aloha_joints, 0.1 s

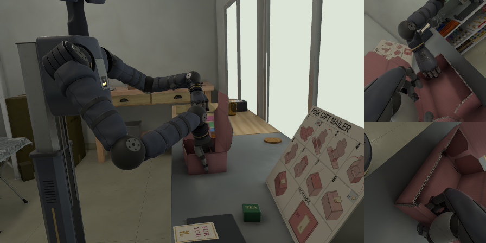R joints 34 27 -50 99 47 -78 -45, 486 -91 21, 22 -29 -93, 2 95 -30, 10, tips 15 37 123, 21 61 124, 4 63 124, -13 60 121, -28 63 109. L joints 48 49 -54 104 98 -62 -51, 482 125 161, 8 -18 -98, -2 98 -18, 30, tips 16 -16 107, 16 -78 107, 6 -44 74, -10 -41 66, -21 -39 60. Torso joints 738. Base. Camera 380 -1100 442, 3 97 -22, 100 -4 -6
[0.846, 0.863, -0.934, 1.816, 1.710, -1.088, -0.896, 0.31, 0.016, -0.016, 0.107, 0.016, -0.078, 0.107, 0.006, -0.044, 0.074, -0.010, -0.041, 0.066, -0.021, -0.039, 0.060, 0.588, 0.466, -0.880, 1.729, 0.823, -1.364, -0.783, 0.10, 0.015, 0.037, 0.123, 0.021, 0.061, 0.124, 0.004, 0.063, 0.124, -0.013, 0.060, 0.121, -0.028, 0.063, 0.109, 0.738, 0.000, 0.000, 0.000]

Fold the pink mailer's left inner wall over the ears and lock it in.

[0.744, 0.976, -0.843, 1.798, 1.850, -1.066, -1.098, 0.31, 0.016, -0.016, 0.107, 0.015, -0.078, 0.108, 0.006, -0.044, 0.074, -0.010, -0.040, 0.065, -0.021, -0.039, 0.060, 0.587, 0.461, -0.888, 1.721, 0.810, -1.361, -0.780, 0.08, 0.016, 0.041, 0.123, 0.020, 0.062, 0.124, 0.004, 0.063, 0.124, -0.012, 0.059, 0.120, -0.028, 0.063, 0.109, 0.738, 0.000, 0.000, 0.000]
